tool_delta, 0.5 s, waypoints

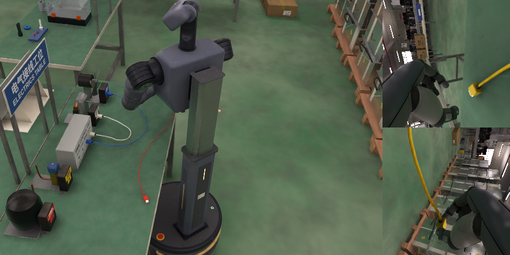R 239 1413 1787, 76 64 -5, 7 0 100, 6, tips 15 32 124, 16 61 125, 7 45 63, -10 42 56, -22 42 51. L -136 1417 2013, -69 65 33, -43 0 -90, 23, tips 16 -21 124, 15 -73 126, 7 -44 74, -10 -40 66, -22 -39 59. Base. Camera 1481, 5 66 75, 100 -7 0

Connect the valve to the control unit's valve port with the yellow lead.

R500500500500500500494t502517494i502483494m500500500r500500500l500500500 L520503509513500511489t500491499i501510499m500501500r500500500l500500499 B500500500
